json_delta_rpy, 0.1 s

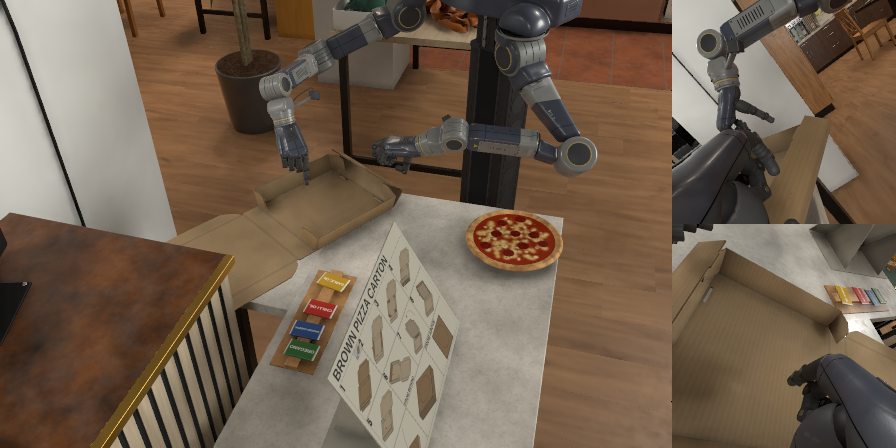R 562 -133 79, -7 -15 -99, 29 94 -16, 68, tips 15 -10 124, 15 103 125, 6 44 74, -10 40 66, -22 39 60. L 380 30 84, 18 -38 -91, -48 77 -41, 28, tips 16 -17 108, 16 -76 107, 6 -43 74, -10 -40 66, -21 -39 59. Base. Camera 1433 1200 1121, -47 -63 -62, -78 63 -5

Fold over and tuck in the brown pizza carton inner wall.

{"right": {"position": {"x": 3.4, "y": -0.3, "z": -14.1}}, "left": {"position": {"x": 0.5, "y": -1.6, "z": -7.0}, "rotation": {"roll": -1.1, "pitch": -0.8, "yaw": 0.0}, "grip": 0.31}}
